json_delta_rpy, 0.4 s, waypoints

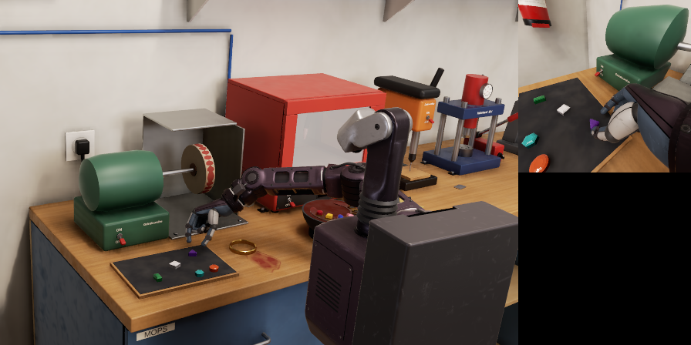R 582 74 44, -37 47 -81, 79 62 0, 16, tips 13 19 105, 13 58 106, 5 37 62, -8 34 55, -18 32 50. Base. Camera -725 710 733, 81 -49 -33, -49 -87 8

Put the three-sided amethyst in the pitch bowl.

{"arm": {"position": {"x": -7.5, "y": 11.1, "z": -22.7}, "rotation": {"roll": -0.4, "pitch": 0.0, "yaw": 0.7}, "thumb": {"thumb_x": 0.6, "thumb_y": -0.6, "thumb_z": 0.1}, "index": {"index_x": -0.1, "index_y": 0.2, "index_z": 0.0}, "middle": {"middle_x": -0.1, "middle_y": 0.0, "middle_z": 0.0}, "ring": {"ring_x": 0.0, "ring_y": -0.1, "ring_z": 0.0}, "little": {"little_x": 0.7, "little_y": -0.2, "little_z": -0.5}}, "base": {"forward": 0.0, "left": 0.1, "turn_left": 0.0}}
